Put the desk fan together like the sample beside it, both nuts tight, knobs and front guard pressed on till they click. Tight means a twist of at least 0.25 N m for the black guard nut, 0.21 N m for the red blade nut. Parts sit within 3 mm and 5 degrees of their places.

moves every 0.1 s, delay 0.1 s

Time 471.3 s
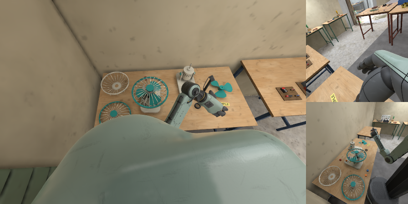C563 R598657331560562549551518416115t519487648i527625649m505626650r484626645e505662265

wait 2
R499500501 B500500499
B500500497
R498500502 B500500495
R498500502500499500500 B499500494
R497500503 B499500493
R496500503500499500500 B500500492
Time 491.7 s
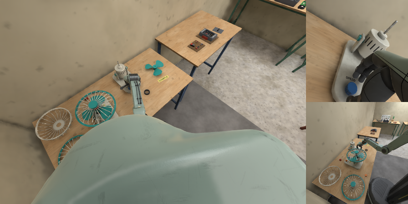C563 R447713401500600501453499589046t520523648i530588650m508589650r487548580e483653292

R493496516507499504500
R494502513506500503500
R497506506503500502500
R499507501
R500508500
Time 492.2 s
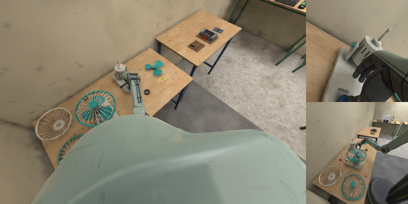C563 R444712408495599510453488588046t520523648i530588650m508589650r487548580e483652294

R500511499
R500514499t499501500
R500516499
R500516499t499501501
hold
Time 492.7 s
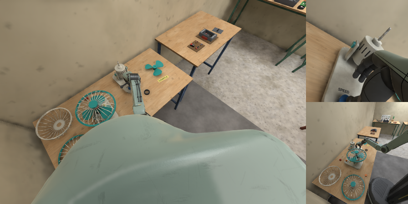C563 R444713409494599510453488588046t520523648i530588650m508589650r487548580e482651296

hold
R500513498501500500500
R500506498
R501498498
R502488496
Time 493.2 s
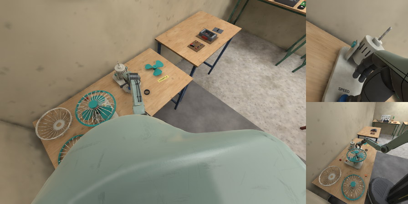C563 R444712409495599509453490588045t520525649i530588650m508589650r487548580e482651296

R504482492
R506485488
R506492489
R503498495
hold
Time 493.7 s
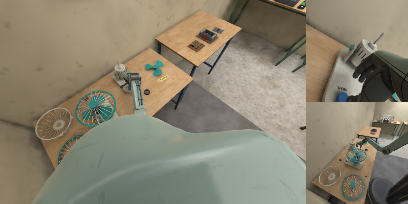C563 R446706404495599511453488588045t519524649i530588650m508589650r487548580e484654289

hold
hold
R496506506
R493514513
R494515512
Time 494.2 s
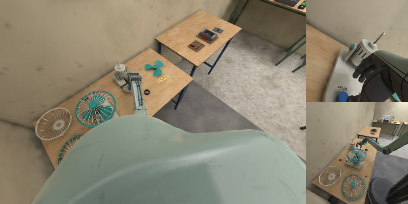C563 R446707405494599511453488588045t519524649i530588650m508589650r487548580e484654290

R497512506
R499509501
R500509499
R500511499
R500515499
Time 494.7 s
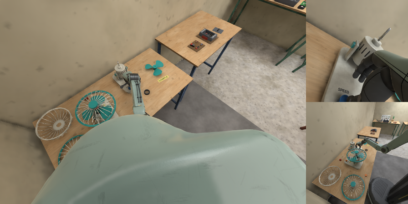C563 R444712409494599511453488588045t519524649i530588650m508589650r487548580e482651295

R500519500
R500522499t501499499
R500522498
hold
Rt500500501
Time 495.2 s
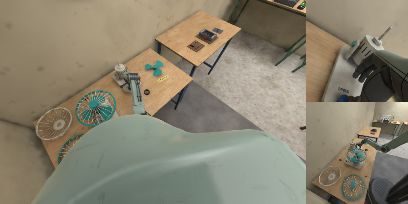C563 R444713410495599509453489588046t520523647i530588650m508589650r487548580e482651298

R500518498t499501502
R500511498
R500502498t499501502
R501492496
R503482494
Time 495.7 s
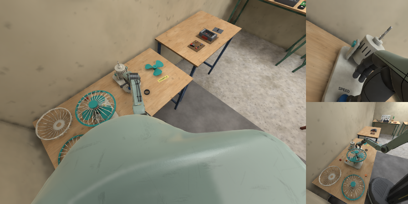C563 R444713408495600509453490588045t520525649i530588650m508589650r487548580e482651295

R505481490
R507488487
R504495492
R501500498
Rt500500499
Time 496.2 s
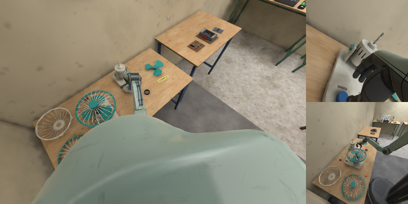C563 R446706404494599511453488588045t519524649i530588650m508589650r487548580e484654289

hold
R500497500t500502499m500499500
R499487499500501501500t500503500
R498475497501503501500t501514498i500495500m500494499r500500498
R495464491504504501500t500501500i500498500m500498500r500500501
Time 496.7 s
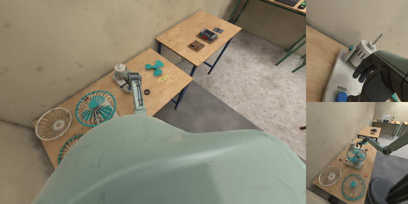C563 R446703404494599511454488588043t519526648i530588650m508588649r487548580e484654289

R491456484507504502500t500507499i500496500m500496499r500500499
R485454477509503503500t499493501i500501500m500501501r500500501
R481457472509503504500t500495501
R479462469508503505500
R477465466506502505500
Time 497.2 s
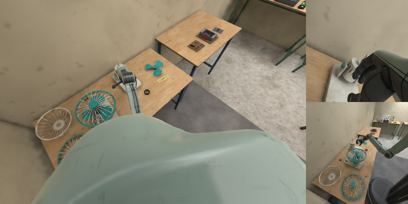C563 R440680395490596525461474588038t519528648i530586650m508585650r487548579e484659277

R475468464502502504500
R474471463499502503500
R474474461498502503500
R474477459497503503500
R475480457496503503500
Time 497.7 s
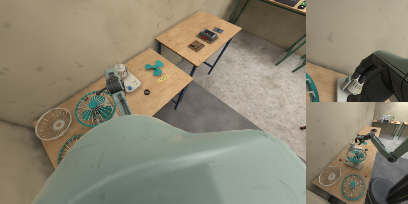C563 R426663375485594530468467589040t520526649i530586650m508586650r487548580e482662266

R476482455496503503500
R477485454496503503500
R478487453496503503500
R481490451495503503500
R482493449495503503500
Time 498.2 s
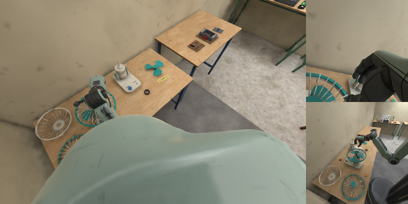C563 R413653350481595526476470592040t520526649i530586650m508586650r487548580e480663259

R484495448495503503500
R486498448495503502500
R489501448495503502500
R491503447495502502500
R494506446495502501500
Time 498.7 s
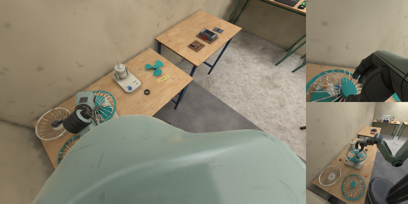C563 R405650321477595520484476596040t520526649i530586650m508586650r487548580e481664251

R497509446495502500500
R499513447495502500500
R501518449494502500500
R504525453494503499500
R507531457495504499500
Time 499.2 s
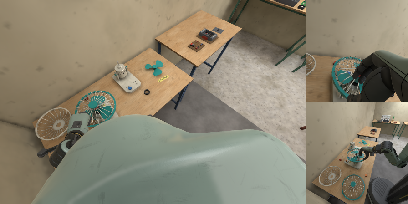C563 R403656292476596514489483598040t520526649i530586650m508586650r487548580e488664246

R509539466496506499500
R510547475496509499500
R510551484495510497500
R509552492494510494500
R507553499493509491500
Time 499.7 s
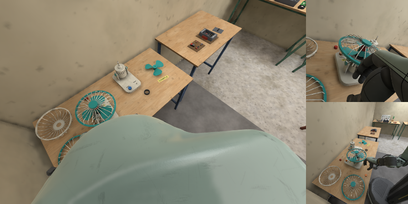C563 R408678275479597510503490599040t520526649i530586650m508586650r487548580e500664246

R505553504493508489500
R504552505494507489500
R503549505496505491500
R501539504497504495500
R500527502499503498500
